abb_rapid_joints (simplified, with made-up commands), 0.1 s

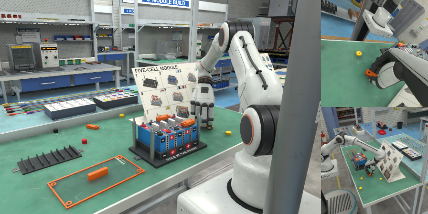R joints 33 48 68 -35 124 149, 524 -281 22, 0 0 -100, -69 72 0, 14, tips 21 49 177, 34 84 178, 9 85 178, -14 57 88, -30 57 79. Torso joints 496. Base. Camera -211 521 438, 77 -56 -30, -58 -81 1
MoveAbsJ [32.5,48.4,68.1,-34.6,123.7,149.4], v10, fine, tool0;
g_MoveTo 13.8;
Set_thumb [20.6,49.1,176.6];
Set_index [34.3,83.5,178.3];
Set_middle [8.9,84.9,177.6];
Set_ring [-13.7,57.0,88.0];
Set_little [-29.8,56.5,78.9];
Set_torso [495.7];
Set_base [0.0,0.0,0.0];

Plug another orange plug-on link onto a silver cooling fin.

MoveAbsJ [32.5,47.1,67.5,-36.2,126.6,147.9], v80, fine, tool0;
g_MoveTo 0.0;
Set_thumb [26.3,91.7,157.9];
Set_index [30.1,61.6,169.4];
Set_middle [7.6,65.8,168.0];
Set_ring [-13.7,58.0,84.0];
Set_little [-29.8,57.5,75.9];
